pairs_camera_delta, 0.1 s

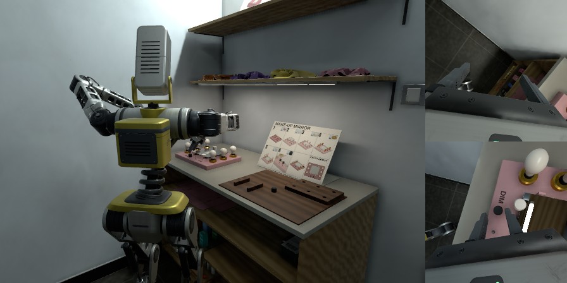R -134 52 1596, -46 78 42, 43 -21 88, 38. L -464 11 1416, -29 88 37, 48 -20 86, 110. Base. Camera 493, -1 -97 -22

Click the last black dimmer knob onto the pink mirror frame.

R: position x=+30 y=-18 z=-35 rotation rx=-0.2 ry=-0.1 rz=+0.1 | L: position x=+0 y=+0 z=+0 | base forward=+0 left=+0 turn_left=+0.0
